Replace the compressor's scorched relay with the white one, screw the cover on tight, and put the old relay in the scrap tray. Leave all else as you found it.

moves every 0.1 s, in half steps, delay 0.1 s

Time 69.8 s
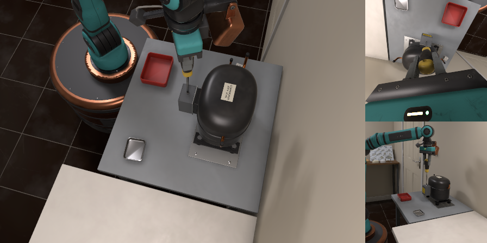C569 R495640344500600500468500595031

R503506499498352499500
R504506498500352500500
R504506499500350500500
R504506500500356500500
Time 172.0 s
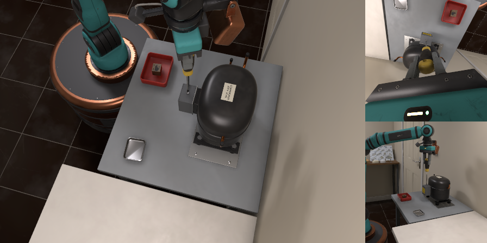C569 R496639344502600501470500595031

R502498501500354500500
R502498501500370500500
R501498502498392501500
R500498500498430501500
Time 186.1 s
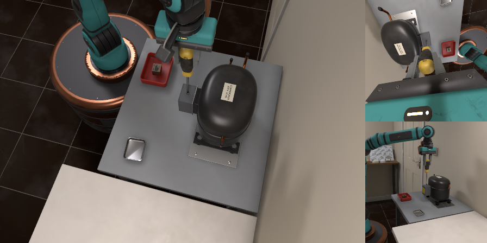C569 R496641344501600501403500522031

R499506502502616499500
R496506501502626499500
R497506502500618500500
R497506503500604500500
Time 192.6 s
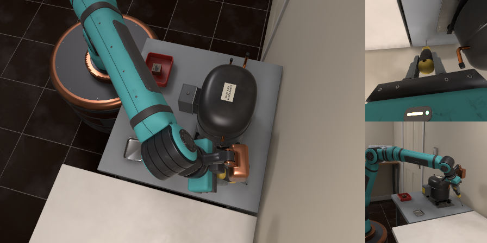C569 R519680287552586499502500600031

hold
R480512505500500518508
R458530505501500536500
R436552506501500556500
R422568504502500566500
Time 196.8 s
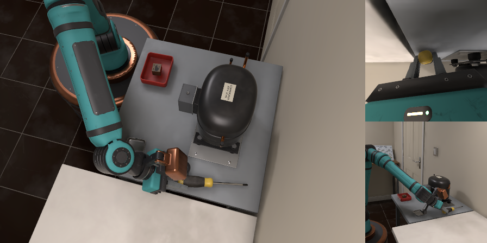C569 R496712289575565487504515599031

R516486491500484500500
R535478480500464500500
R565476466500436498500
R587484460500414498500
R604490465500398498500
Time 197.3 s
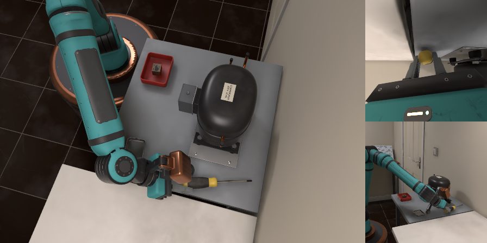C569 R500710286576565498489515598031

R612494476500394498500
R617496498501400498500
R614496519501410498500
R606498539501424498500
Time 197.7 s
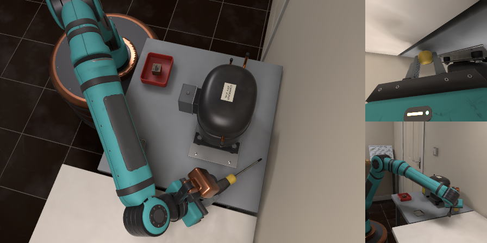C569 R517709281566565538440516578032

R595498552501438499500
R581498561502454499500
R565500562502468499500
R548500562502480499500
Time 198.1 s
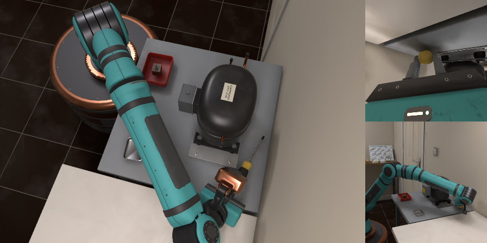C569 R532709287547565560415515550031

R538502557500488500500
R528502551
R523502547
R517506536
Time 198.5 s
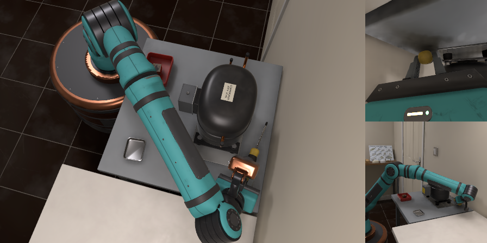C569 R539710296541565564411516542031

R510506526
R505506515
hold
hold
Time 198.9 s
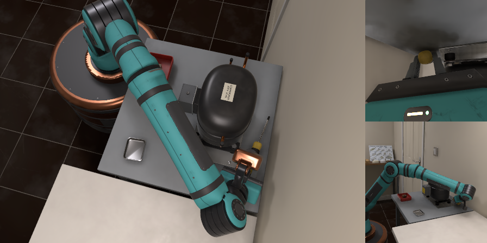C569 R542711301541565564411515542031

hold
R501498502500500500510
hold
hold
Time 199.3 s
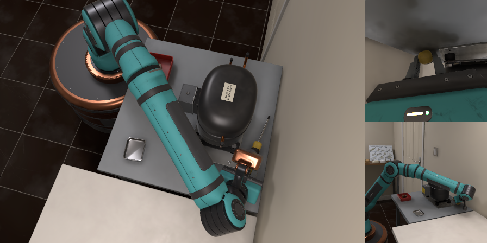C569 R542712301542564564411515542035

hold
R498494501
R491484491
R483470477
R472456460
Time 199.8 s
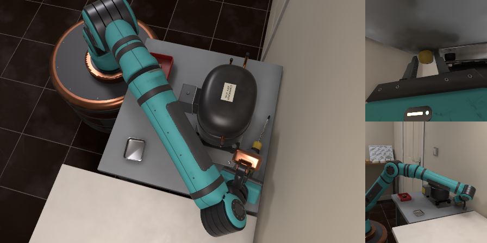C569 R541711300542564565411515542041

R464444448
R457428432
R447412421
R432400422496508502500
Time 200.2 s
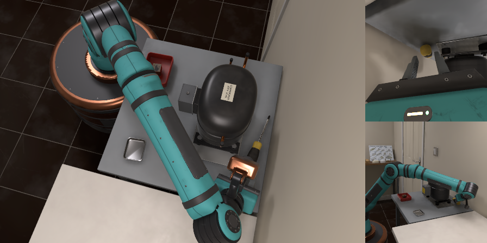C569 R536702291542564564411516542041

R418392435494518505505
R402390467490534511500
R390394500488546515504
R384402531486556520500
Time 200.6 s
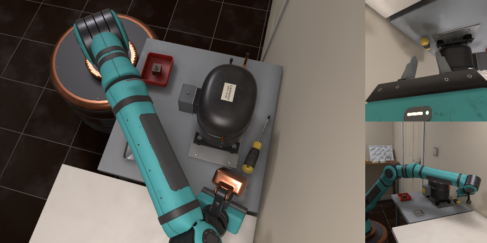C569 R523686281546568558415514551050

R380410547486562523505
R380416557487564525500
R380418558489564526503
R380420558491562527500
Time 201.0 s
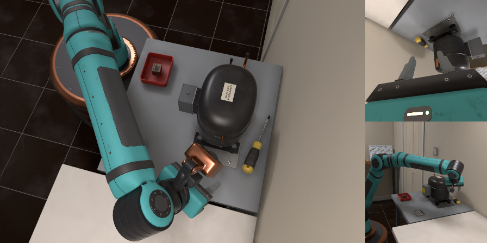C569 R506673287552576539432509573055

R386422555495558526500
R404436547497548522500
R428450536498536517500
R457470522498522510500
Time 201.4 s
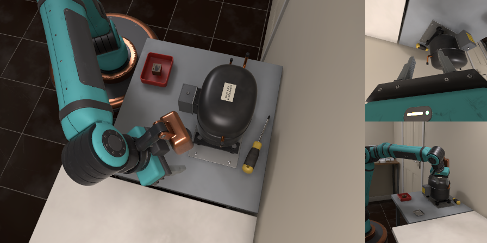C569 R487660296550585518460504592058

hold
hold
hold
R499496504
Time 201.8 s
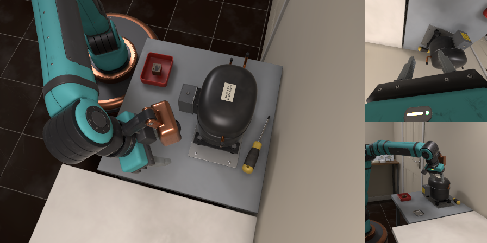C569 R483658298549586514467504594058

hold
hold
hold
hold
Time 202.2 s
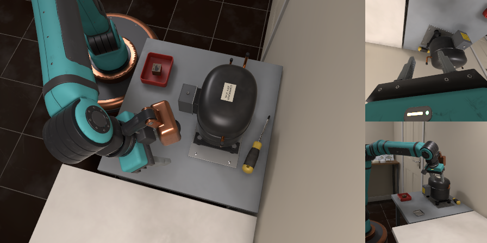C569 R483658298548586514467504594058

hold
hold
hold
hold
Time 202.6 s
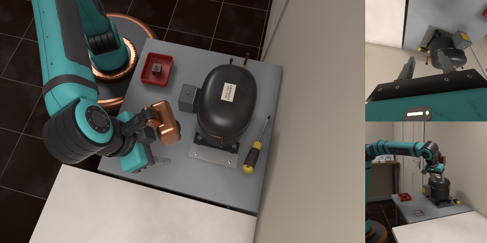C569 R483658298548586514467504594058

done
